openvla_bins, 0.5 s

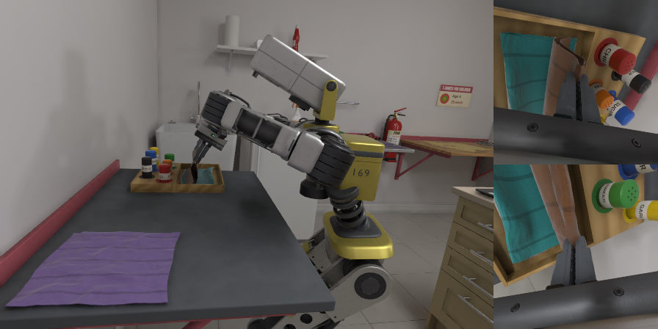R -210 -69 1238, -53 85 5, -83 -50 -26, 3. L -181 -20 1049, -54 83 13, -83 -50 -26, 3. Base. Camera 363, 6 -97 -25

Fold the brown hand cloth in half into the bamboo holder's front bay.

145 142 135 127 126 137 13 145 142 135 127 126 137 13 128 128 128
